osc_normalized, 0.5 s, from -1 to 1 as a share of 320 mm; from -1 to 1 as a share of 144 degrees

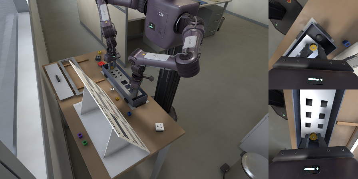R 364 -179 59, 0 -1 -100, 98 19 0, 31. L 362 151 60, 0 0 -100, 79 61 0, 31. Base. Camera 841 774 830, -43 -58 -69, -83 55 6

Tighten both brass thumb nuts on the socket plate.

[0.001, 0.004, 0.003, 0.000, 0.000, 0.000, 0.69, 0.000, 0.001, -0.001, 0.000, 0.000, 0.000, 0.69, 0.000, 0.000, 0.000]
